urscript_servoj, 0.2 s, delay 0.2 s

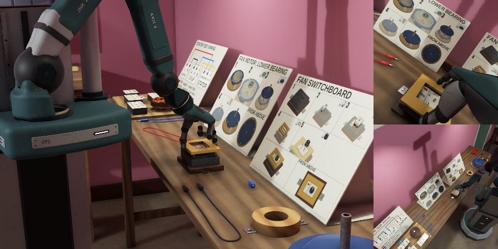R joints -89 31 135 -23 18, 40 452 68, -19 4 -98, 26 97 -1, 56, tips 14 0 124, 15 96 126, 6 45 63. Torso joints 628. Base. Camera 1285 -342 509, -83 50 -25, 52 85 -3
servoj([-1.5598, 0.5351, 2.3531, -0.4043, 0.3188])
rq_move(106)
set_thumb([0.014, 0.000, 0.124])
set_index([0.015, 0.096, 0.126])
set_middle([0.006, 0.045, 0.063])
set_torso([0.628])
set_base([0.000, 0.000, 0.0000])

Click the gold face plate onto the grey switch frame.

servoj([-1.5604, 0.5488, 2.3506, -0.4160, 0.3192])
rq_move(146)
set_thumb([0.016, 0.017, 0.125])
set_index([0.015, 0.081, 0.128])
set_base([0.000, 0.000, 0.0001])
